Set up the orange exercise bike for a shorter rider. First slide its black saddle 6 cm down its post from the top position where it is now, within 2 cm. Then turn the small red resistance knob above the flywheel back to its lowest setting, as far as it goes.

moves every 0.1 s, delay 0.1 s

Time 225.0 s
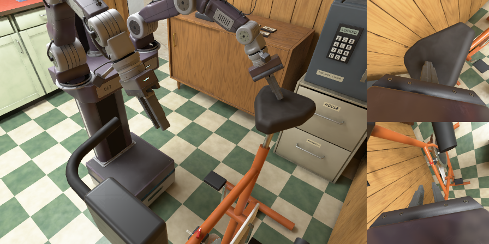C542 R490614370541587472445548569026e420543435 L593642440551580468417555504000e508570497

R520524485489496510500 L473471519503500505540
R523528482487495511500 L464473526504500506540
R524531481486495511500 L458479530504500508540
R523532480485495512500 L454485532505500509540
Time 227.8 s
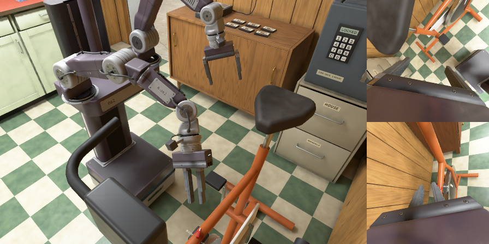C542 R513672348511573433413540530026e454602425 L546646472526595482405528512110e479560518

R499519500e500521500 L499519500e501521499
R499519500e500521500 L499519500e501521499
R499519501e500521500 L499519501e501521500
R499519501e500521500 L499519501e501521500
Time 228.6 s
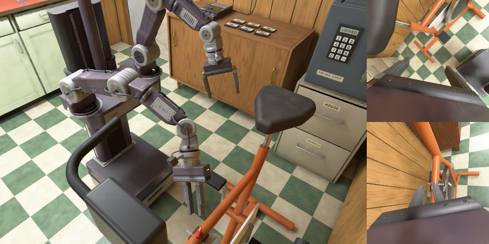C542 R513688348511573433413540530026e454617425 L546662472526595482405528512110e479575518

R499516501e500519500 L499516501e500521500
R500510501e499515501 L499510501e499518501
hold
R499500500 L499500500
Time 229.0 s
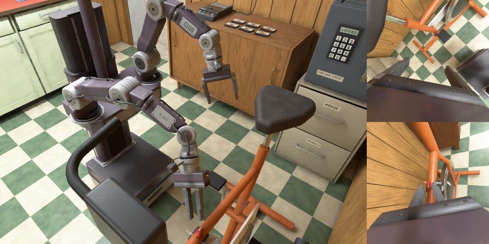C542 R513695348511573433413540530026e454625425 L546669472526595482405528512110e478583518

hold
hold
hold
R500507495499501499500
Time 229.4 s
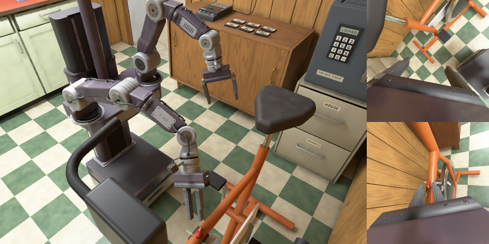C542 R513695348511573433413540530026e454625425 L546669472526595482405528512110e478584518

R501514489499502498500
R501518485499503498500
R501517485
R501514488500501499500
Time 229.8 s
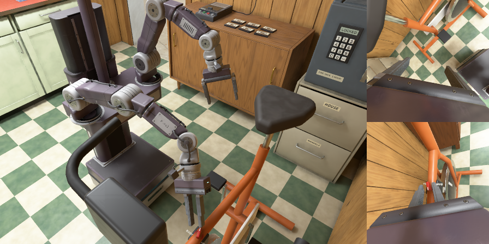C542 R513700344510573432415542532026e455632423 L546669472526595482405528512110e478584518

R501509492
R500504496
hold
R499499500
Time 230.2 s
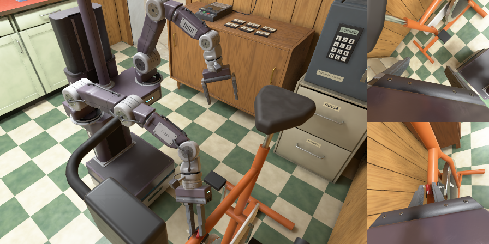C542 R514705340510573432415542533026e455640421 L546669472526595482405528512110e478584518

R499499500499500500474
hold
R499499501500500500500
hold
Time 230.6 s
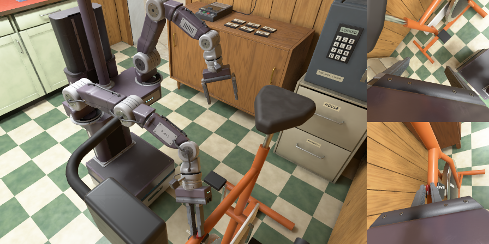C542 R514705339510572431415542532013e455640421 L546669472526595482405528512110e478584518

hold
hold
R499500501501498501500
R499500501502494503500
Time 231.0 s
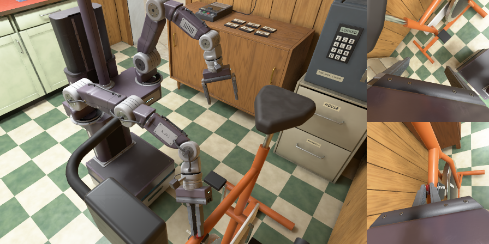C542 R514705339510572432415542532014e455641421 L546669472526595482405528512110e478584518

R500500501502490504500
R500500501503487506500
R500500501503484507500
R500501501502483508500 L500499500
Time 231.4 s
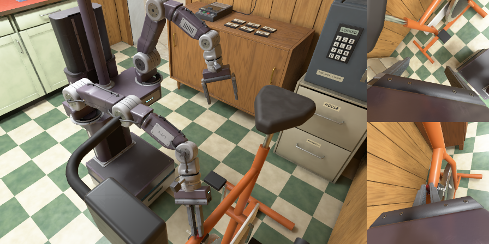C542 R514705339514576436408534520013e454639420 L546669472526595482405528512110e478584518

R500501501502482508500
R500502501502482507500
R500502501501482506500
R500502501501482507500
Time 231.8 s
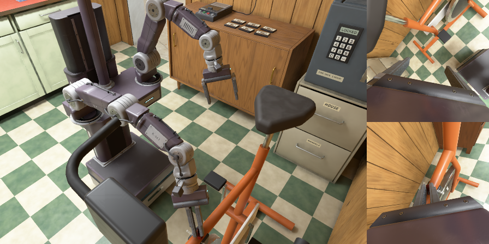C542 R515704339521579442403524496011e452636417 L546669472526595482405528512110e478584518

R500503501501482507500
R500503501500482506500
R500503501500481505500
R500503502500481506500
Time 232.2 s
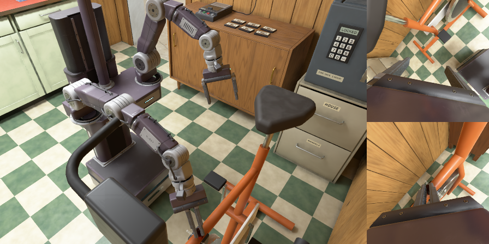C542 R515704339529581450406514468010e449634414 L546669472526595482405528512110e478584518

R500503502499481505500
R500503502499481504500
R500503502499481504500
R500503502499481504500
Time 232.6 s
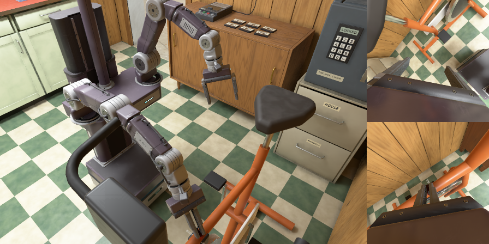C542 R516704339536582456416508446010e447633412 L546669472526595482405528512110e478584518

R500503502498481503500
R499503502498481502500
R499503502497481501500
R499503502497481500500
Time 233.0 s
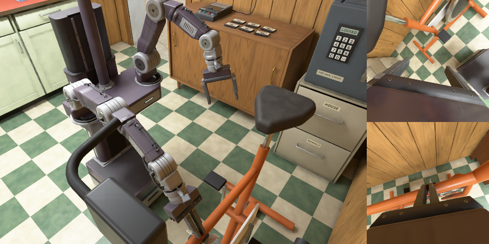C542 R516705340544583464433503425009e444634410 L546669472526595482405528512110e478584518

R499503502498481499500
R499503503497481498500
R499503503497482496500
R498503502497484495500
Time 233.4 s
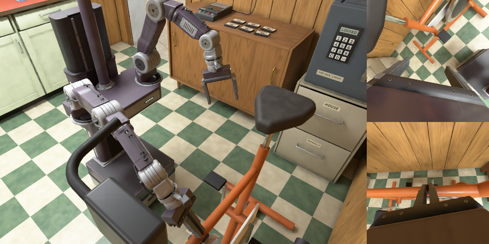C542 R516704340554580474456500410010e441635407 L546669472526595482405528512110e478584518

R498503502498487495500
R498503502499492496500
R498503502499495499500
hold
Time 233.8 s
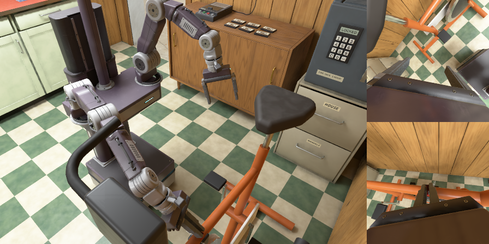C542 R517704340562575480468501405010e438636404 L546669472526595482405528512110e478584518

R498503502499496500500
hold
hold
R498503501499496501512
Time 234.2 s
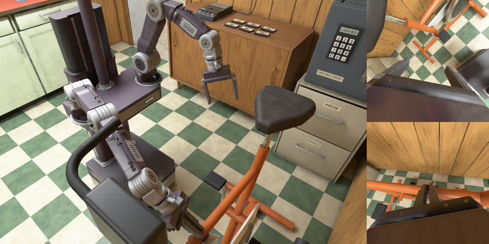C542 R517704340563575480469501405010e438636404 L546669472526595482405528512110e478584518

hold
hold
hold
R499499502500499500540
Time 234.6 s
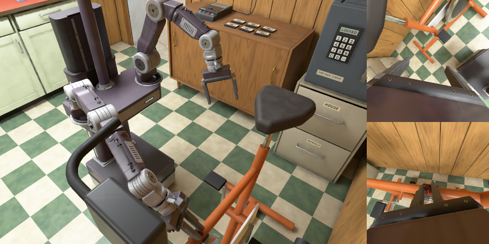C542 R516705340563576481471500404021e438637403 L546669471526595482405528512110e478584518

R495493504500500500540
R490486506500499500540
R488476516500499500540 L499499501
R489470527500500500519
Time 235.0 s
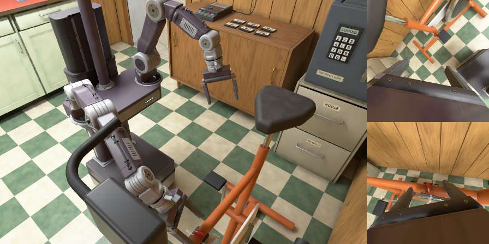C542 R514702342563576481471500404101e436631404 L546669471526595482405528512110e478584518

R494471534
R500477534
R504485528
R505490520
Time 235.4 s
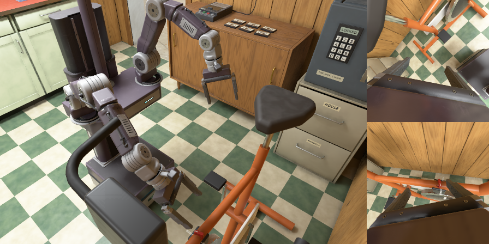C542 R512691355563575481471500404110e434613412 L546669472526595482405528512110e478584518

R502495511
hold
hold
R500499500
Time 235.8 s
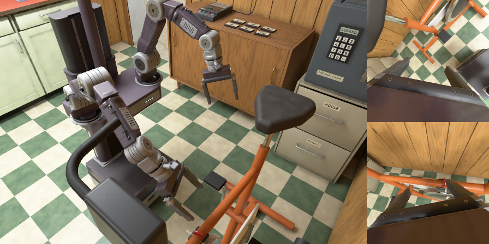C542 R513689359563576481471500404110e434609416 L546669472526595482405528512110e478584518

hold
hold
hold
hold
